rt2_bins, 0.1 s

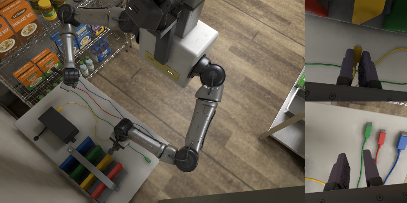R 404 -435 77, 14 -37 -92, -94 -35 0, 26. L 480 46 90, 36 2 -93, 4 -100 0, 13. Base. Camera 629 298 1267, -37 -21 -91, -63 78 7

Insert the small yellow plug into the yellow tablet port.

0 126 123 124 129 128 114 185 129 128 128 128 128 128 255 128 128 128
